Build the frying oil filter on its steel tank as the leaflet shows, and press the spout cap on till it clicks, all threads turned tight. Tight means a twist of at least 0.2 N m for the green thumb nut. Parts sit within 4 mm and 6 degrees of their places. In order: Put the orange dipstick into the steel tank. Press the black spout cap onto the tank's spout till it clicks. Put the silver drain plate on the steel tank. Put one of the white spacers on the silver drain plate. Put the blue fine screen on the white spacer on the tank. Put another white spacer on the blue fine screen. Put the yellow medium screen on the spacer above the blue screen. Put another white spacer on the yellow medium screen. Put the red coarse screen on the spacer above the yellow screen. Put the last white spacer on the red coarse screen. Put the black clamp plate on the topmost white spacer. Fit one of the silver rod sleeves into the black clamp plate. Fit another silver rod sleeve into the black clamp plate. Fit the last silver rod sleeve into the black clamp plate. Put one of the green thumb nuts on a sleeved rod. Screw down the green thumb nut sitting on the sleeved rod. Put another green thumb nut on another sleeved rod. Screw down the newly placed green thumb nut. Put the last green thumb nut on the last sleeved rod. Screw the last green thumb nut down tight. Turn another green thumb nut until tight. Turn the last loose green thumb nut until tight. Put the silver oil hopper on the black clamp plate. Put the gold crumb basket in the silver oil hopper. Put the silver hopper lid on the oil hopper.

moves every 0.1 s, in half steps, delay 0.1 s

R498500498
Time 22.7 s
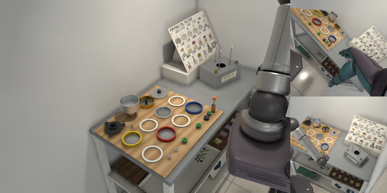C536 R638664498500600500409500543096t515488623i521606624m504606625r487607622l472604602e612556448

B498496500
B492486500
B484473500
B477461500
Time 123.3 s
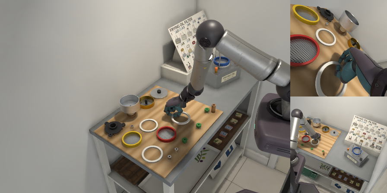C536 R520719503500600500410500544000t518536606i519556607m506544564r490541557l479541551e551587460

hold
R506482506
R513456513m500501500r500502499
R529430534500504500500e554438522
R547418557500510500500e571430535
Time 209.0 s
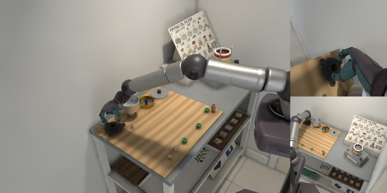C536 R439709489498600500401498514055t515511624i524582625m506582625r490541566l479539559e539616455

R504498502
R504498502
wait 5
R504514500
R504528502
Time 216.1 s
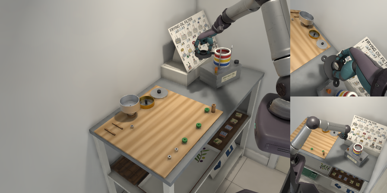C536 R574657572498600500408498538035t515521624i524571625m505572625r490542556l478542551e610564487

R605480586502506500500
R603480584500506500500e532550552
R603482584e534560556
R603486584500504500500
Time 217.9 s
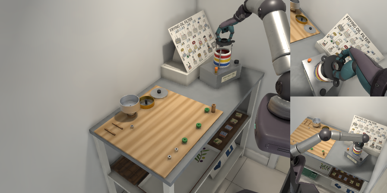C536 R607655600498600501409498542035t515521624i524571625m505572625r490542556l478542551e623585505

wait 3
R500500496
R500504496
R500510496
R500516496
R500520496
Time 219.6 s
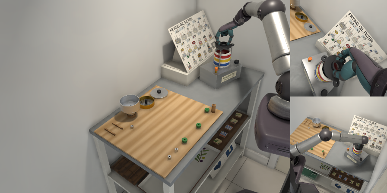C536 R607661600498600502409498542035t515521624i524571625m505572625r490542556l478542551e624586506

R500522498
hold
hold
hold
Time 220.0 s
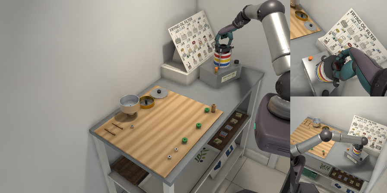C536 R607665600498600501409498542035t515521624i524571625m505572625r490542556l478542551e624588507

R502498496
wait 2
R502506496
R502516496
R500520498
R500518498
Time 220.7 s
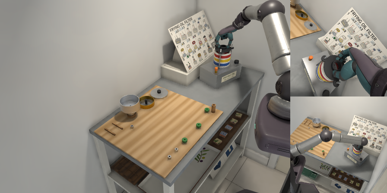C536 R607667599498600501409498542035t515521624i524571625m505572625r490542556l478542551e624588507

hold
hold
hold
R502498496t501521495i499488498m501490497
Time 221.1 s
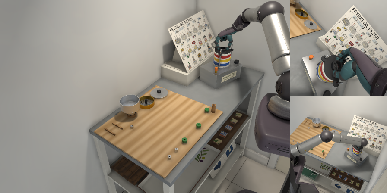C536 R607669600498600501409498542035t515521624i524571625m505572625r490542556l478542551e624589508

Rt500507499i500496499m500496499
Rt500499500i500501500m500501500
Rt500497500i500503500m499503500
Rt500496500i500505500m500505500
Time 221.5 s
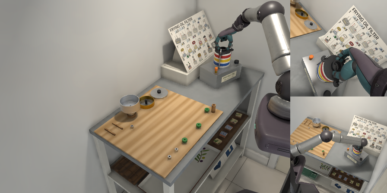C536 R607669599498600501409498542039t515518624i524573626m506573625r490542556l478542551e624589508

Rt500491500i500511500m500511500r500500503l500498504
Rt500493500i500508500m501508500r500499504l500499503
Rt500496500r500498507l501498506
Rl501500503
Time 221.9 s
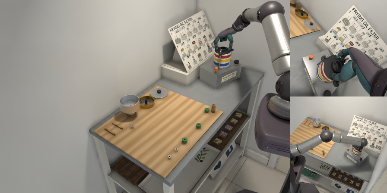C536 R607669599498600501409498542057t514511625i524582626m506583625r490541559l478540554e624589508

Rt501501500m500499500r500499504l500500503
Rl500500502
Rr500500502
hold
Rl500500501
hold
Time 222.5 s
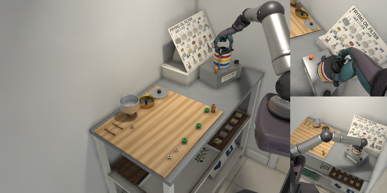C536 R607669599498600501409498542056t515511624i524583626m506582625r490540566l478540559e624589508

hold
R500466496t500511500i500488500m500489500
R495436488500498500500t500507500i499497500m500496500
R481416461500496500500t500503500i500497500m500497500
R465424431500492500500t500503500i500495500m500496500e474418448
R448456402500486500500i500494500
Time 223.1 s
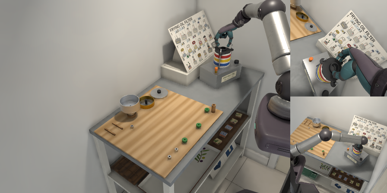C536 R605660596498600501409498541043t515518625i524577626m506576626r490540566l478540559e622580502

R439492388500482500500t500504500i500495500
R437522383498476500500t500510498i499494499m500495498r500500499l501500500
R435536381498472502500t500501500i500499500m500499500r500500501
R437542381500470502500t500499500i500501500
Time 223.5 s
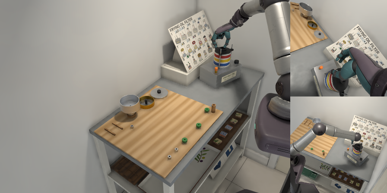C536 R594658578498600501405498530028t515526624i523569625m506569625r490540565l479540559e618568492

R435544381500468502500
R437544381500468500500
R437546383500468500500
R437546381498470500500e480482475
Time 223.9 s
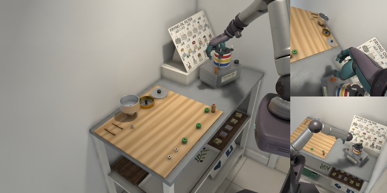C536 R584665561497600501401497514033t515523624i524571626m506570626r490540566l479540559e617564488

R437544381498470502500e480484479
R437544383498470502500
R437544383500468502500
R437546383500468500500
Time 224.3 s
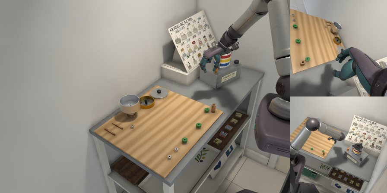C536 R572674538496600500400496494033t515523624i524571626m506570626r490540566l479540559e613560483

R437546383500468500500
R437544383498470502500
R437544383498470502500
R437544383498470502500
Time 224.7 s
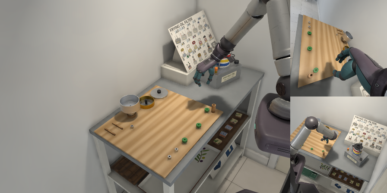C536 R562682521496600500403496477033t515523624i524571626m506570626r490540566l479540559e611560483

R437546383500470502500e462514507
R437546383500470502500e459518509
R437546383500470500500
R439546382498468500500
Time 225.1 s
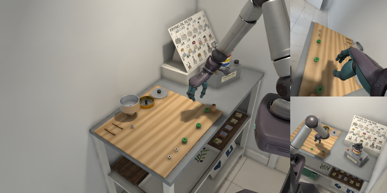C536 R549691498496600498409495458033t515523624i524571626m506570626r490540566l479540559e603564485

R437544385498468502500
R439544382498470502500
R437544385500470502500
R437544383500472502500e431544509
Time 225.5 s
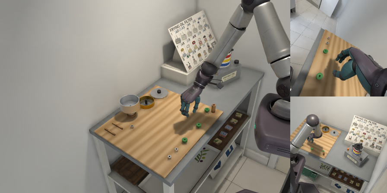C536 R539698481496600497417495444033t515523624i524571626m506570626r490540566l479540559e597568487

R437544385500472502500
R437546385500478502500
R439544386500482500500
R448538400
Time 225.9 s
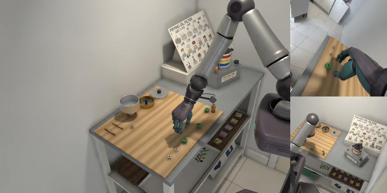C536 R527706461496600496428494431033t515523624i524571626m506570626r490540566l479540559e584576489

R458530419500494500500
R476518452
R490506477
hold
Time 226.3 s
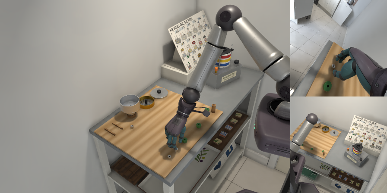C536 R519712446497600496431495428033t515523624i524571626m506571626r490540566l479540559e575584489

R502498500498500502500
hold
hold
hold
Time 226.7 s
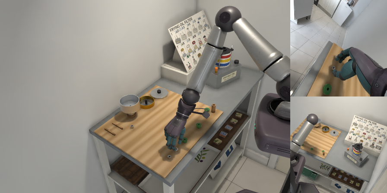C536 R519712445496600495431494428033t515523624i524571626m506571626r490540566l479540559e575585490

hold
hold
R502500500
R502500502
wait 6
R502516500e492514503
R502530500
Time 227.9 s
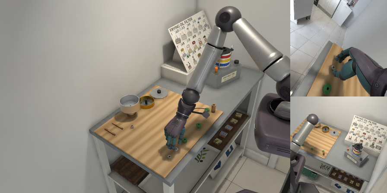C536 R519712446496600495431494427033t515523624i524571626m506571626r490540566l479540559e575586490

R502536500
R500528500
R502522498
R502516500
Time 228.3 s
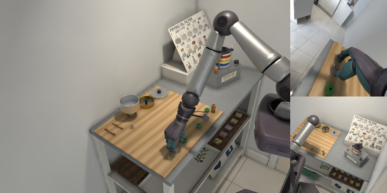C536 R519718446496600495431494427033t515523624i524571626m506571626r490540566l479540559e574592493

R502510500
hold
hold
Rt500505500i500494500m500494500
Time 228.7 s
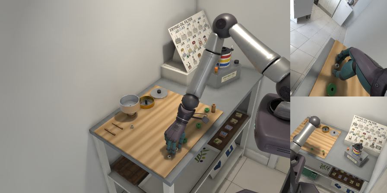C536 R519720446496600495431494427033t515523624i524571626m506571626r490540566l479540559e574593494

hold
Ri500494500m500494500
Rt500504500i500494500m500494500
Rt500504500i500494500m500494500
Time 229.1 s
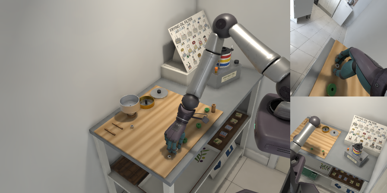C536 R519720446496600495431494428021t515527624i524564626m506564626r490540566l479540559e574593494

Rt500504500i500494500m500494500
Rt500504500i500494500m500494500
Rt500504500i500494500m500494500
Rt499500500i500493499m500499499
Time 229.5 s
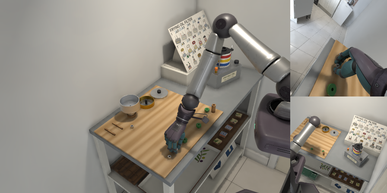C536 R519720446496600495431494427010t516531625i524557626m506557626r490540566l479540559e574593494

Rt500503499i500498499m500498498r500500499
Rt500509498i499498499m500496498r500500498l500500499
Rt501511497i499498499r500500497l500500497
Rr500500497
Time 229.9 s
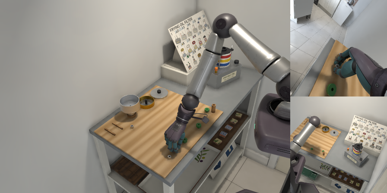C536 R519720446496600495431494427009t515531625i524555626m506556625r490540566l479540559e574593494

R502494500i499495498m499494497r500500497l500500498
R502488500r500500497l500500498
R502482500t502508498r500500497l501501498
R502476500t502509497m500495498r500500497l501501498
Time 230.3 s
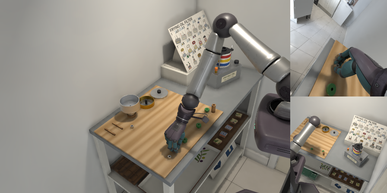C536 R519719446496600495431494428007t515533624i524555626m506555625r491540562l479540556e574593493

R502470500r500500497l500501498
R502466500t502510497i498495498l500500498
R502474498r499501498l500500498
Ri498494498l500501498
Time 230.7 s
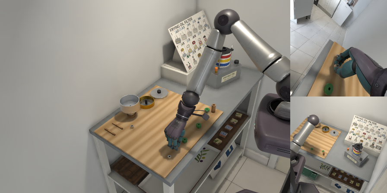C536 R519715446496600495431494427007t515533624i524555626m506555625r491540558l479541553e575588491

hold
Rr500501499
Rt502511497r500502499
hold
R507486512
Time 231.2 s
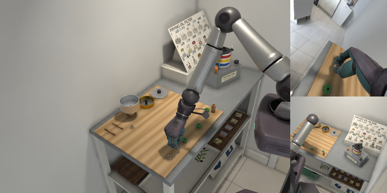C536 R519713445496600495431494427007t515533624i524555626m506555625r490542556l478542551e575586490

R516466531500502500500i499493497
R531450560500508500500
R545444587500516500500e557434486
R554448606500526500500e570440495
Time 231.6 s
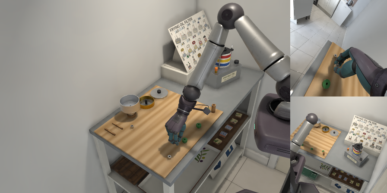C536 R521708450496600496430494428006t515533624i524555625m506555625r490542556l478542551e578581488

R557452612500534500500
R557458610500540500500
R555462608500544500500
R552466602500546500500
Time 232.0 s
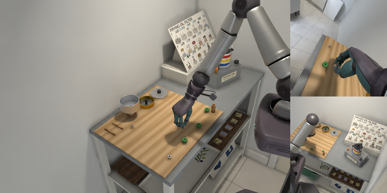C536 R531699471495600497417494445006t515533624i524555625m506555625r490542556l478542551e595570488

R552466600500548500500e562468491
R552466600500548498500
R552466600500548498500
R550466600500548500500
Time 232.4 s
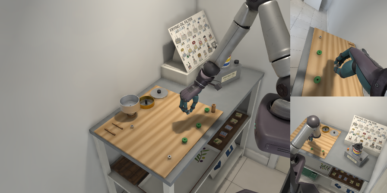C536 R540693489494600498405494471006t515533624i524555625m506555625r490542556l478542551e605564486

R550466600502548500500
R550466600502546500500
R552466600502546500500
R552464600500546500500
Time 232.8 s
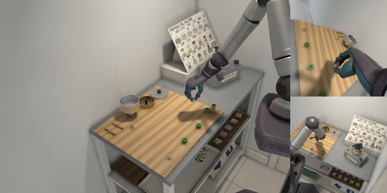C536 R548688506494600500400494499006t515533624i524555625m506555625r490542556l478542551e612560483

R552464600500548500500
R550464600500548500500
R550466598500548500500
R550464600502548500500
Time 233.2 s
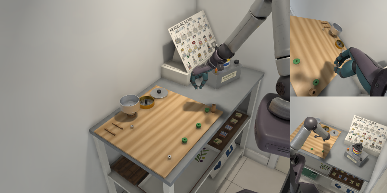C536 R557682524494600501404494527006t515533624i524555625m506555625r490542556l478542551e615558480

R550464600502548500500
R550464600502548500500
R550466598500546500500
R550464598500546500500
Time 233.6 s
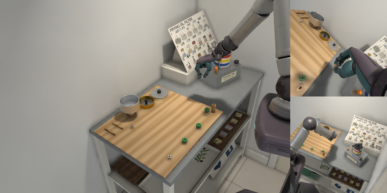C536 R566676542495600503415494553006t515533624i524555625m506555625r490542556l478542551e615557479

R550464598500548500500
R550464598502548500500
R550464598502548500500
R550464600502546500500
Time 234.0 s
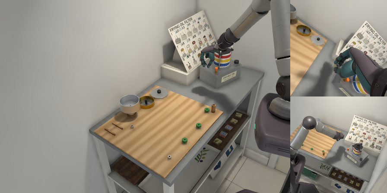C536 R574670559496600504434494575006t515533624i524555625m506555625r490542556l478542551e611557479

R550464600500546500500
R550464600500548498500e431526511
R550464598500548498500e423534514
R550464600502548500500e423544520
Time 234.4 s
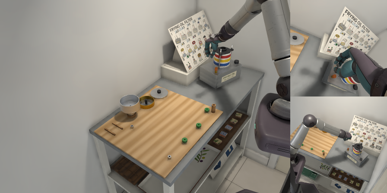C536 R582665575497600504454495588006t515533624i524555625m506555625r490542556l478542551e604560481

R550462604502546500500e428554532
R555462610502542500500e441566545
R557464616502536500500
R555478608502526500500
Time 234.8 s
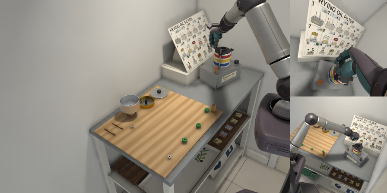C536 R591659593498600505479495598006t515533624i524555625m506555625r490542556l478542551e592569486

R547496591502516500500
R533508560
R518508531502504500500
hold
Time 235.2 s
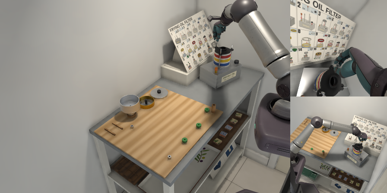C536 R599658610499600505491494599006t515533624i524555625m506555625r490542556l478542551e592581496

Rt503512497i498493498
hold
hold
hold
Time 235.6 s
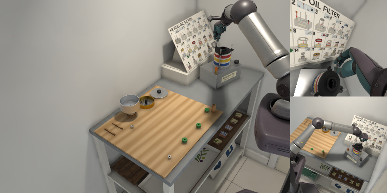C536 R600658611499600506492494599006t516534624i524555626m506555625r490542556l478542551e592582497

hold
R500496494
hold
hold
hold
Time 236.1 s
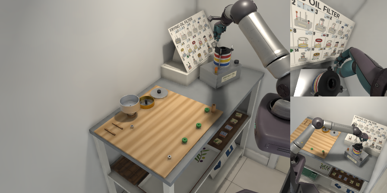C536 R600658611499600506492494599006t516534624i524555626m506555625r490542556l478542551e592582497

hold
hold
hold
Rt501512497i498491497m500496499
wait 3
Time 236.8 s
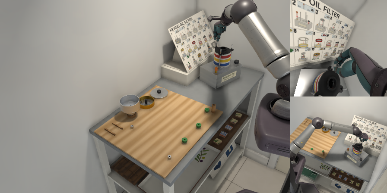C536 R600658611499600506492494599006t515534625i525555626m506555626r490542556l478542551e592582497

R502498498500500498500
R502502498
R502506498
R502512498
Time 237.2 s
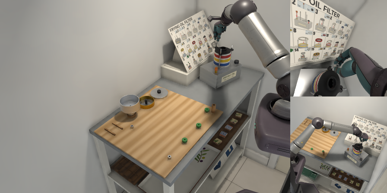C536 R600658611500600506492494600006t515534625i525554626m506556626r490542556l478542551e591582497

R502514496t503512496
R502514496
R502512496
R502510498
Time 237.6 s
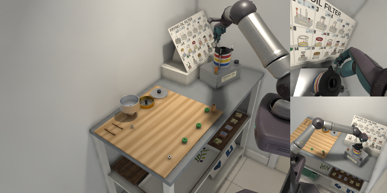C536 R600661611500600506492494599006t515534624i525555626m506556626r490542556l478542551e592583498

hold
hold
R500498496502500500500
hold
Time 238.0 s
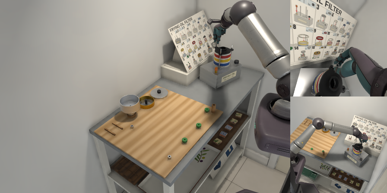C536 R600662611500600506492494600006t515534624i525555626m506556626r490542556l478542551e592584498

Rt504510497i497493497
hold
hold
R502508498
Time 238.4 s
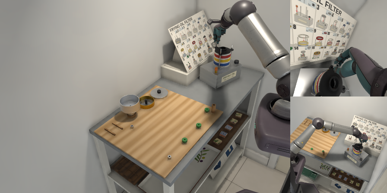C536 R600662611500600507492493599006t516533624i524555626m506555626r490542556l478542551e591583498

R500518498
R500524498
R500520498
R502512498
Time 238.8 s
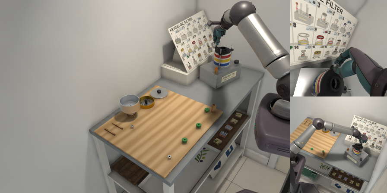C536 R600665611500600507492493599007t517533624i523556626m506555626r490542556l478542551e592584499

Rt501511497m500497498
hold
hold
hold
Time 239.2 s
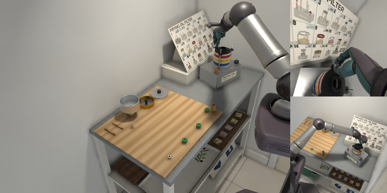C536 R600667612500600507492493599007t516533624i523555626m506555626r490542556l478542551e592585499

R500502496
R500506496
R502512496t501512496m500496498
R502510498
